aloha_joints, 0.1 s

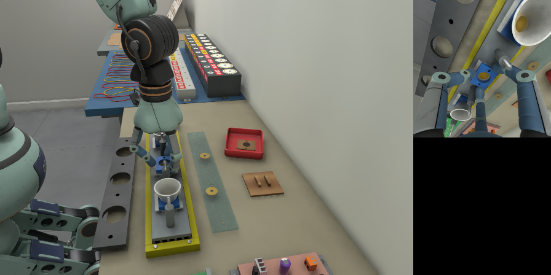R joints 41 19 119 13 34 -34, 291 -276 58, 1 0 -100, 96 -29 1, 41, tips 0 -21 144, 30 13 147, -30 12 146. Torso joints 197. Base. Camera 142 -744 414, 41 75 -52, 88 -47 1
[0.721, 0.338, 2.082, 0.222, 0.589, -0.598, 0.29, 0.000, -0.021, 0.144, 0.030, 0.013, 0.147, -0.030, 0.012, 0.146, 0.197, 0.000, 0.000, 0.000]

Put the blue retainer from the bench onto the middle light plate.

[0.720, 0.345, 2.082, 0.226, 0.582, -0.600, 0.19, 0.000, -0.021, 0.144, 0.017, 0.010, 0.143, -0.016, 0.009, 0.143, 0.197, 0.000, 0.000, 0.000]
